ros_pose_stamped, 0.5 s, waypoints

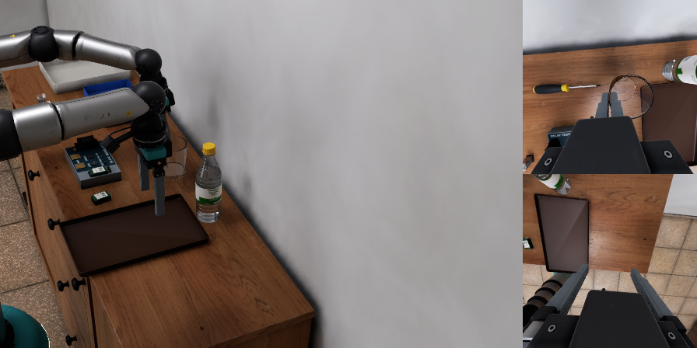R 390 -395 259, 0 0 -100, 0 -100 0, 80. L 566 2 125, 17 -5 -98, 0 -100 5, 4. Camera 19 -1542 1160, 39 72 -57, 89 -45 5
right_pose: {position: {x: 0.3895, y: -0.3955, z: 0.2592}, orientation: {x: -1.000, y: 0.000, z: 0.000, w: 0.000}}
right_gripper: {position: 0.0800}
left_pose: {position: {x: 0.5656, y: 0.0020, z: 0.1254}, orientation: {x: 0.996, y: 0.001, z: 0.086, w: 0.024}}
left_gripper: {position: 0.0037}

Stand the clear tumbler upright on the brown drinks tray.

right_pose: {position: {x: 0.3893, y: -0.3955, z: 0.2594}, orientation: {x: -1.000, y: 0.000, z: 0.000, w: 0.000}}
left_pose: {position: {x: 0.4342, y: -0.1312, z: 0.1269}, orientation: {x: 0.996, y: 0.001, z: 0.086, w: 0.026}}
left_gripper: {position: 0.0000}
